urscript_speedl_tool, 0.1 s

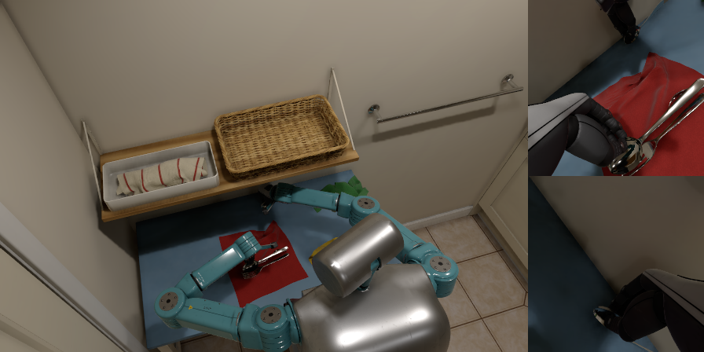R -36 1345 907, -2 100 4, -52 -5 85, 0, tips 16 43 122, 21 56 124, 4 57 124. L -97 1324 640, 12 97 -23, 44 -26 -86, 0, tips 16 -43 121, 22 -54 124, 4 -55 124. Base. Camera 1386, -3 79 61, 100 3 0

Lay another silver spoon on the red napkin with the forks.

speedl(in_tool([0.000, 0.000, 0.000, 0.00, 0.00, 0.00]), a=5) # right
rq_move(255) # right
set_thumb([0.000, 0.000, 0.000]) # right
set_index([0.000, 0.000, 0.000]) # right
set_middle([0.000, 0.000, 0.000]) # right
speedl(in_tool([0.008, -0.003, 0.023, 0.00, 0.00, 0.00]), a=5) # left
rq_move(255) # left
set_thumb([0.000, 0.000, 0.000]) # left
set_index([0.000, 0.000, 0.000]) # left
set_middle([0.000, 0.000, 0.000]) # left
set_base([0.000, 0.000, 0.00])
